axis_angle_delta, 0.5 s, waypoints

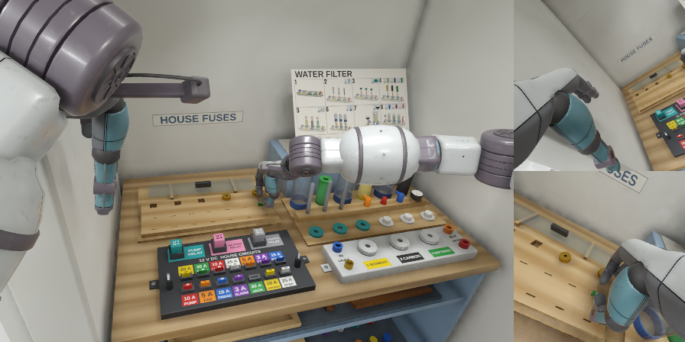R 861 -57 42, 6 14 -99, 99 -17 4, 9, tips 24 37 133, 26 78 135, 9 55 93. L 575 359 410, 25 9 -96, -97 9 -24, 119, tips 22 14 152, 30 -130 154, 6 -130 154. Base. Camera 132 362 650, 75 -41 -52, -44 -90 7

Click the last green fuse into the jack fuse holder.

right position: 0.0 0.0 -0.5; rotation: 0.08 -0.95 -0.31 0.3; gripper: 0.9; thumb: 0.0 0.1 0.0; index: 0.0 -0.1 0.0; middle: 0.0 0.0 -0.1
left position: 0.0 0.0 0.0
base: 0.0 0.0 0.0
